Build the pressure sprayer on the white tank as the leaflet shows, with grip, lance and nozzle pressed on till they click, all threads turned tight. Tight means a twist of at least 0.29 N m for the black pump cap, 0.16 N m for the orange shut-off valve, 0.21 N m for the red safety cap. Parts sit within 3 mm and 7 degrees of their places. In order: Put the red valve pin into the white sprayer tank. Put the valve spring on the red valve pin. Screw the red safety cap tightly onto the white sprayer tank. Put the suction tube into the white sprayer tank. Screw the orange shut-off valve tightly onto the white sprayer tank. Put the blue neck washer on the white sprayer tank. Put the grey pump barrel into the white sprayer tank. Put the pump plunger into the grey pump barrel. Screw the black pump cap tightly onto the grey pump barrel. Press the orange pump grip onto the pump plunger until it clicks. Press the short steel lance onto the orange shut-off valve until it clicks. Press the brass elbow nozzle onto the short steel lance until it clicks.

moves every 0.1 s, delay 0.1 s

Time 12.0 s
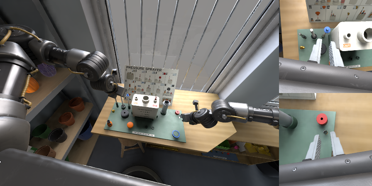C547 R577655337493584554599500513024e637569280 L471614353520585548592500461019e402533332

L445503506500489500500
L453502505500490501500
R500500500 L464502503500492501500
L476501503500495500500
L488501502500497500500
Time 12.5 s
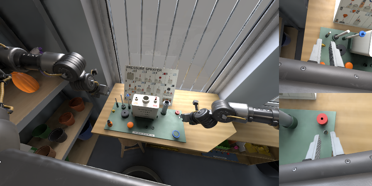C547 R577655337493584554599500513024e637569280 L446615356511585551598500478019e381536321

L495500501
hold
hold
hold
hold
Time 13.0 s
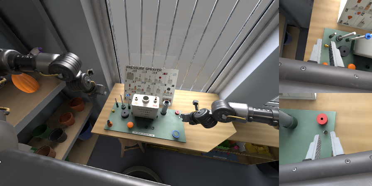C547 R577655337493584554599500513024e637569280 L442615357510585551598500481019e378537319

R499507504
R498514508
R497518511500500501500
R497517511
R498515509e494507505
